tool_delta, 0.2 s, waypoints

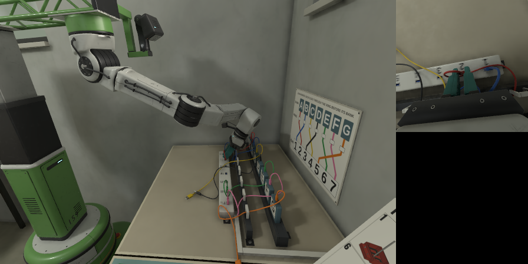R 115 454 828, -51 86 7, 12 0 99, 14. Base. Camera 514, -2 36 93, 100 6 0

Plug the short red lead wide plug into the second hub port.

R495499510500499500493 B500500500
